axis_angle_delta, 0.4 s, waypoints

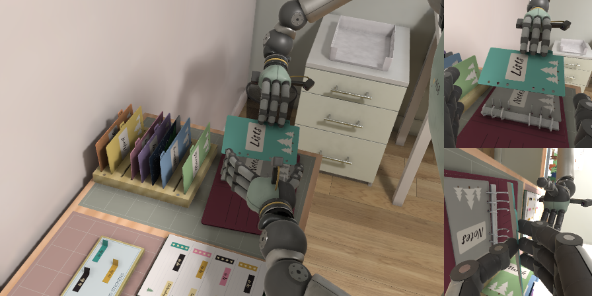R 394 -260 111, -9 92 -39, -11 38 92, 0, tips 0 -8 144, 23 6 146, 0 7 146, -23 7 146. L 387 -98 110, 26 -95 -16, -96 -25 -8, 126, tips 0 76 145, 23 -74 147, 0 -74 147, -23 -74 147. Base. Camera 352 633 747, 13 -76 -63, -98 -21 6

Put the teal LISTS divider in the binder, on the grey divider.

right position: -0.6 -0.1 -2.9; rotation: 0.50 0.51 -0.70 8.6; gripper: 0.0; thumb: 0.0 1.2 -0.6; index: 0.0 -0.8 -0.4; middle: 0.0 -0.6 -0.3; ring: 0.0 -0.6 -0.3
left position: 0.0 0.1 0.0; rotation: -1.00 -0.05 0.07 0.1
base: 0.0 -0.1 0.0
